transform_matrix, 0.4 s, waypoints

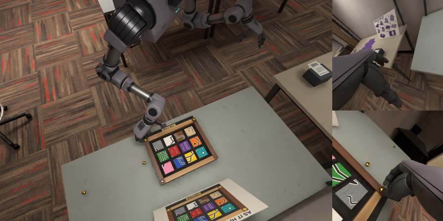R 124 -395 70, 0 0 -100, -40 -92 0, 7, tips 16 36 124, 21 59 125, 5 58 125, -11 41 63, -27 38 57. L 410 340 276, 0 0 -100, -98 -18 0, 96, tips 15 12 123, 26 -105 124, 5 -106 125, -16 -106 122, -40 -102 103. Base. Camera 447 -632 1031, -28 41 -87, 87 50 -5
right matrix: 0.917 -0.399 0.003 0.124 -0.399 -0.917 0.001 -0.395 0.002 -0.002 -1.000 0.070; gripper: 0.007; thumb: 0.016 0.036 0.124; index: 0.021 0.059 0.125; middle: 0.005 0.058 0.125; ring: -0.011 0.041 0.063; little: -0.027 0.038 0.057
left matrix: 0.177 -0.984 -0.001 0.410 -0.984 -0.177 -0.003 0.340 0.003 0.002 -1.000 0.276; gripper: 0.096; thumb: 0.015 0.012 0.123; index: 0.026 -0.105 0.124; middle: 0.005 -0.106 0.125; ring: -0.016 -0.106 0.122; little: -0.040 -0.102 0.103
base: 0.000 0.000 0.000

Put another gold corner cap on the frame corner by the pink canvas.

right matrix: 0.917 -0.399 0.002 0.124 -0.399 -0.917 0.001 -0.395 0.002 -0.002 -1.000 0.071; gripper: 0.000; thumb: 0.015 0.038 0.124; index: 0.021 0.056 0.125; middle: 0.005 0.056 0.125; ring: -0.011 0.040 0.067; little: -0.027 0.037 0.059
